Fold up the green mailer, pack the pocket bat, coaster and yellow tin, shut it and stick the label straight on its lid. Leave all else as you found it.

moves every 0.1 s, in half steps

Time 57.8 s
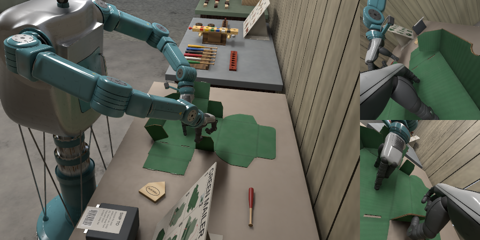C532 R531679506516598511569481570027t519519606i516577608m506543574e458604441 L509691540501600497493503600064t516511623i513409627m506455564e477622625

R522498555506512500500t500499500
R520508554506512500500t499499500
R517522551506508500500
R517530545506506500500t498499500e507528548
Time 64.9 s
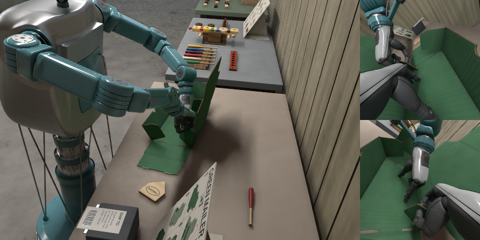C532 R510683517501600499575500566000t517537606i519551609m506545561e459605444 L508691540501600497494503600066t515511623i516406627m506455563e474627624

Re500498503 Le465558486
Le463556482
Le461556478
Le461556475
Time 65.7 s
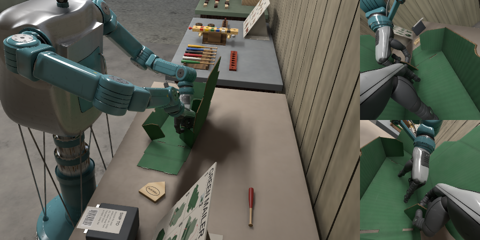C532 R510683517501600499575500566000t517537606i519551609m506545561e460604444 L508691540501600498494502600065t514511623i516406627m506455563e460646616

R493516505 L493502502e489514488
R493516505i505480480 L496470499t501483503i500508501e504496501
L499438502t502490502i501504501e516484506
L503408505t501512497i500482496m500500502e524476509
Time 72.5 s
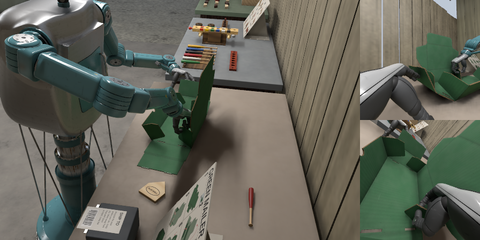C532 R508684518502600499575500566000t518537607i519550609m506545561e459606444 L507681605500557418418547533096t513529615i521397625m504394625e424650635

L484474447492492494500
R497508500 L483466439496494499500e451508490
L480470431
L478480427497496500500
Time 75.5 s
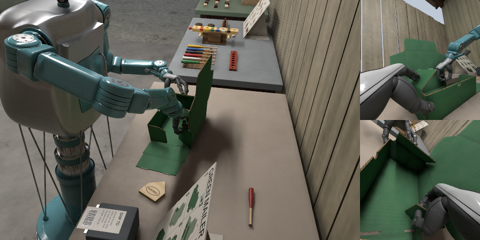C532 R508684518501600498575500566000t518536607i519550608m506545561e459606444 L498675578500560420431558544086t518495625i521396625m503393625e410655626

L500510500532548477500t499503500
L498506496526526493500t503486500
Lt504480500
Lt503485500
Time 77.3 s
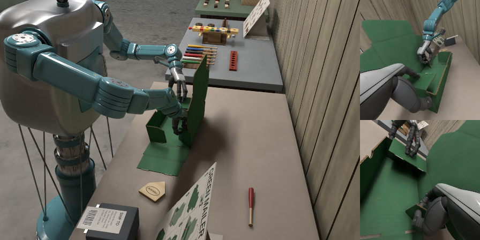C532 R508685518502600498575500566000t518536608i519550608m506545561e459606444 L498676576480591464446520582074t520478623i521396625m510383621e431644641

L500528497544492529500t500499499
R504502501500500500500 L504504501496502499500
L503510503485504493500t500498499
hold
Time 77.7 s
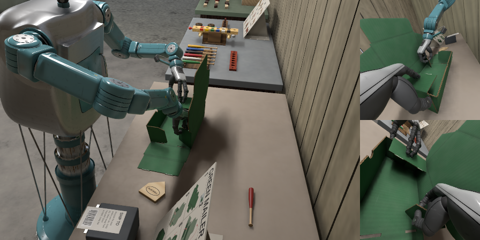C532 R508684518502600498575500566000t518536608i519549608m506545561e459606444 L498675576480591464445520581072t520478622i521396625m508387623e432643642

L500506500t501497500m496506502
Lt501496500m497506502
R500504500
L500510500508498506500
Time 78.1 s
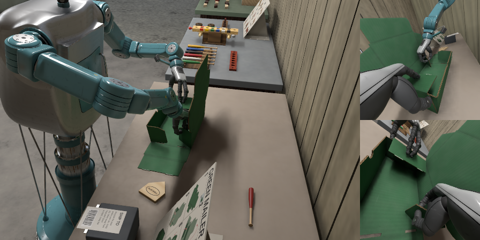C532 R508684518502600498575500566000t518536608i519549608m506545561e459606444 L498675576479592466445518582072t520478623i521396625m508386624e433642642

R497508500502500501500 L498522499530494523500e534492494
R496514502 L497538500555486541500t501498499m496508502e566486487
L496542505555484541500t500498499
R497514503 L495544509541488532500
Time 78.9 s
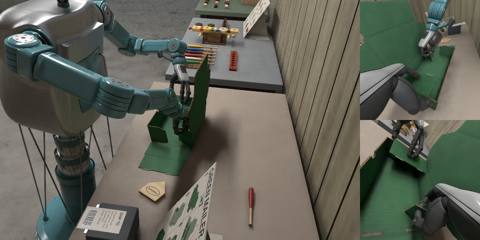C532 R509685518501600498575500567000t518536608i519549608m506546561e459606444 L499673576470593479439498579075t518479622i521396625m512384622e440640642

L500510500511498509500t503494499m493509503
R500504497500500500500 Lt503493499
Lm494509503
Lt499507500i500499500m500501500
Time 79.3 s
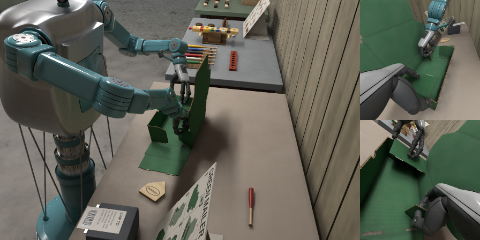C532 R508684518502600498574500567000t518536608i519549608m506546561e459606444 L499673576469593481439496579074t518479622i521396625m512384622e441640641

Lt497522502
Lt496525501m499501500
Rt501519490 Lt496523500i500501500m498501501
Lt496522496
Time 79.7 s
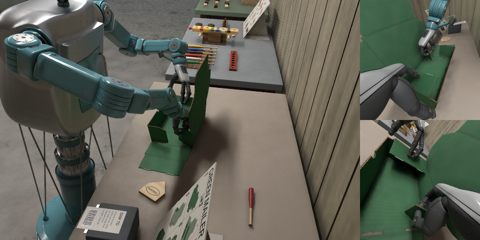C532 R508684518502600498574500567000t518536608i519549608m506546561e459606444 L499673576468593481438494578096t514502624i521395625m514383621e442640641

Lt497517496
hold
Lt500505498
hold
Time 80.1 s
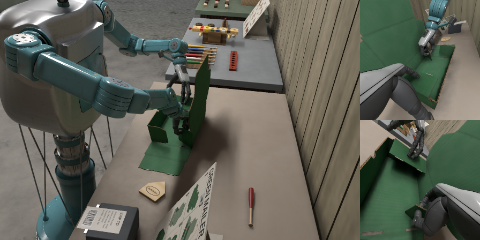C532 R508684518502600498574500567000t518536608i519549608m506546561e459606444 L499673576468593482438494578096t511519620i521396624m514382621e442639641

hold
hold
hold
R500502500 L499502502
R499502502 L499496502503500503500
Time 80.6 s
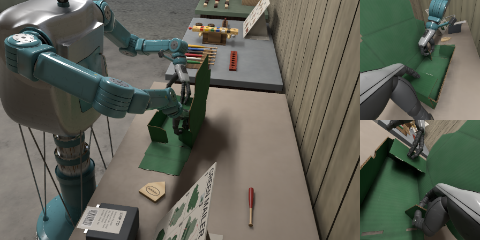C532 R508684518502600498574500567000t518536608i519549608m506546561e459606444 L499673576467593482438494578096t512519620i521396624m514382621e442639641

R499500502502502501500 L496500502494498498500
L493506502484494491500
L490510502478492486500
L489510501476490485500
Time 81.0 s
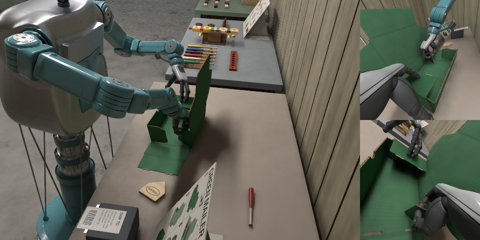C532 R508684518501600498575500566000t518536608i519549608m506546561e459606444 L498673576475592469435508576096t512519620i521396624m512383622e435641643

L490512499473490485500
L490512499472490484500
L493512499472492484500
L491512498472492484500
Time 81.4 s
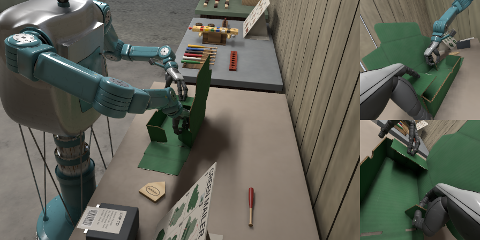C532 R508684518501600498575500566000t518536608i519549608m506546561e459606444 L497675575488585449433531567096t512519620i521396624m511384622e422645641

Ri505480479 L493512496473490483500
L494512495474490484500
L494510495478492486500
L497508495481494489500
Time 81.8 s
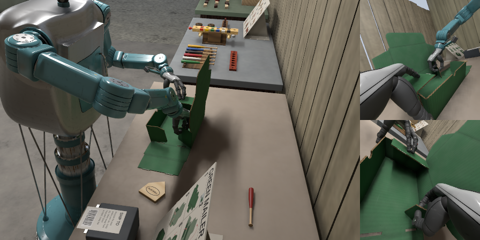C532 R508684518501600498575500566000t518536608i520549608m506546561e459606444 L496677574501575434433549555096t512519620i521395624m511384622e412651633

L498506496488496493500
L498504499493498496500
L498504499
hold
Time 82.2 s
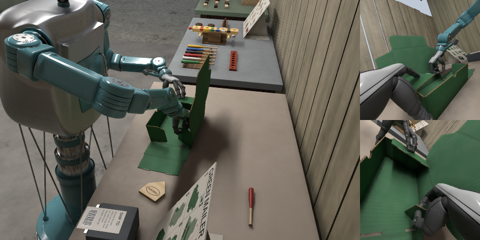C532 R508684518501600498575500566000t518536608i520549608m506546561e459606444 L496677573504572430433554551096t512519620i521395624m511384622e410653630

hold
hold
Lt501492503
Lt503482504
Lt504479505i500501501
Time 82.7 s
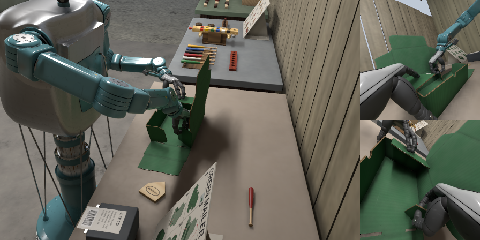C532 R508684518501600498575500566000t518536608i520549608m506546561e459606444 L496677573504572430433554552096t513508623i521395624m511384622e410653630

R500504500 Lt503482503
Lt502486501
Lt502490500i500501500
Lt502494500
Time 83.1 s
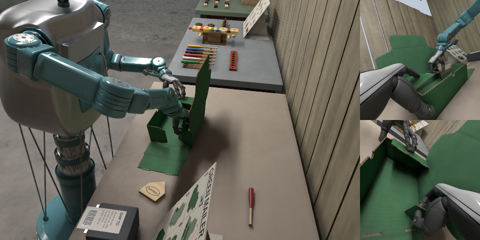C532 R508684518501600498575500566000t518536608i520549608m506545561e459606444 L496678573504572431433554552091t516495625i521394624m511384622e410653630

Lt503496500
Lt504497500
hold
Lt502497500
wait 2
Lt501493500
Lt502492500
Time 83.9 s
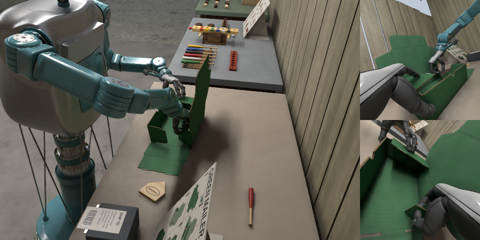C532 R508684518501600498575500566000t518536608i520549608m506545561e459606444 L496677573504572431433554552089t518494625i521395624m511384622e410653630

Rt501520489
Lt501495500
hold
hold
Lt501497500
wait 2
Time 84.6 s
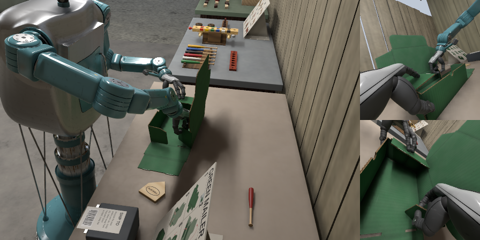C532 R508684518501600498575500566000t518536608i520549608m506545561e459606444 L496677573504572431433554552087t518491625i521395624m511384622e410653630

hold
R499506502 L506502500505498512500
R499508502 L510506498511496525500
R500508500 L512502495518496525500
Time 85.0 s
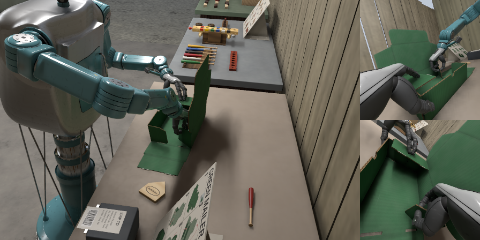C532 R508684518501600498575500566000t518536608i520549608m506545561e459606444 L497678573497575434427544553085t519489625i521395624m511384622e412652632

L512498492523496522500
L511496491524498518500
L505498491521498515500
L502498494515498510500
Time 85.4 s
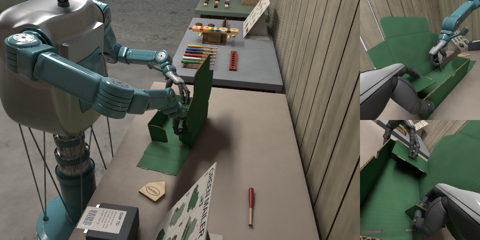C532 R508685518501600498575500566000t518536608i520549608m506545561e459606444 L498677572489584447422526557084t519488625i521396624m512384622e419647638

L501500496509500505500
hold
L501502498502500501500
hold
hold
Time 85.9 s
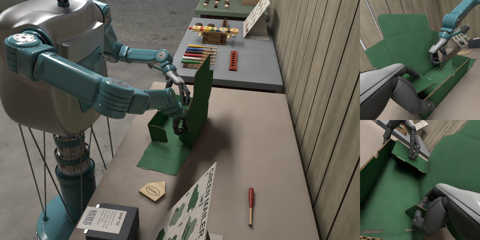C532 R508685518501600498575500566000t518536608i520549608m506545561e459606444 L498677572489585449422524558084t519489625i521396624m512384622e420647639

Li500503501m492510503
Lm490520503
Rt501520488i505481480
Lt500498500m495516502
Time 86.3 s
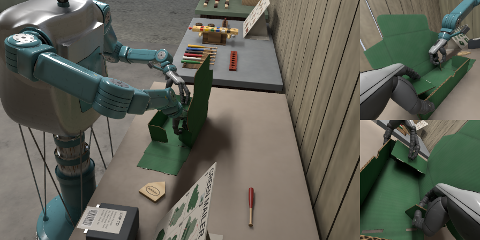C532 R508685518501600498575500566000t518536608i520549608m506545561e459606444 L498677571489585449422525558081t519490625i521398625m506390624e420647639

Lt501495500m497512502
R500506500500500500500 Lt501494500
hold
Lt500495500
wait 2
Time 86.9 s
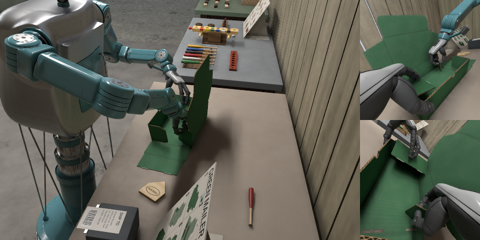C532 R508685518502600498575500566000t518536608i520549608m506545561e459606444 L498677571489585448422525558080t518490625i521399625m505392624e420647639

L499502504497498495500
L498500506493498486500
R498506499 L496498505492500485500
L497498503493500486500m498505501
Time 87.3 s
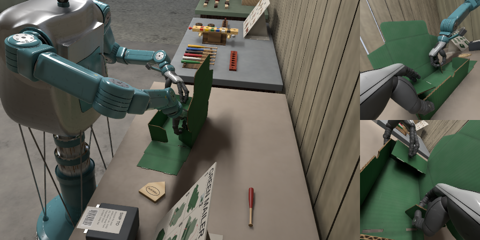C532 R508685518502600498575500566000t518536608i520549608m506545561e459606444 L497677572496583445425534556075t518489625i521399625m503399625e416648638

Lm499502500
Lt500497500m499500500
L500500500500500500500
Lt499498500
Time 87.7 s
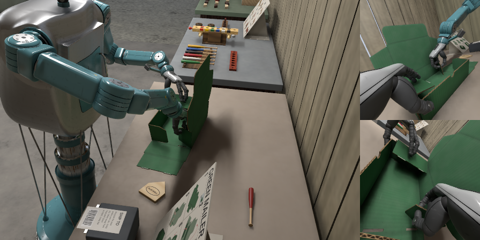C532 R508685518501600498575500566000t518536608i520549608m506545561e459606444 L498676572499582443426538556074t518487625i521399625m502398625e414648637

Lt500497499
hold
Lt501489500
Lt501488500m499502500
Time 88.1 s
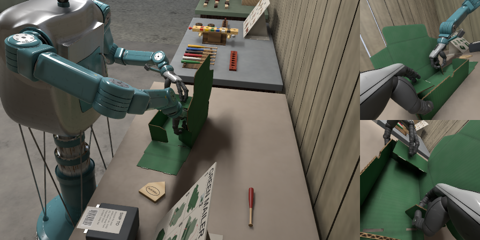C532 R508685518501600498575500566000t518536608i520549608m506545561e459606444 L497676572499582443426538556073t517486624i521399625m502398625e414648637

hold
Lt501494500m499503500
Lt501497500
Lt501498500
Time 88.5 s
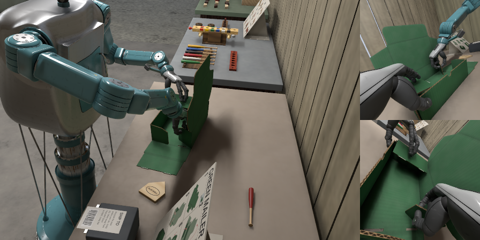C532 R508685518501600498575500566000t518536608i520549608m506545561e459606444 L497676572499582443426538556066t517479625i521399625m502398625e414648637

Lm500502501
hold
hold
hold
Lt501496499
Lt501495499
hold
Lt501496500
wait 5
L504506501508516509500
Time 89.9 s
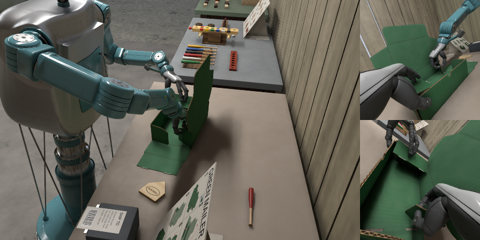C532 R508685518501600498575500566000t518536608i520549608m506545561e459606444 L497676572499582443426538556065t517478625i521399625m502398626e414648637

L506510502517530517500
L509510502529530522500
L508508499537520521500
L507506498542510522500t499500500
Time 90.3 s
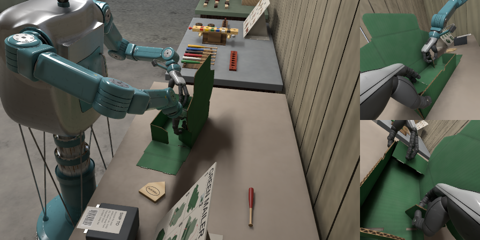C532 R508685518501600498575500566000t518536608i520549608m506545561e459606444 L498678573479590461434516574062t519475625i521399625m502398626e430643641

Ri505481481 L508506496542502525500t498499500
L508506496539496528500t500497499m499503500
L507506498537492528500
L506506500528490523500
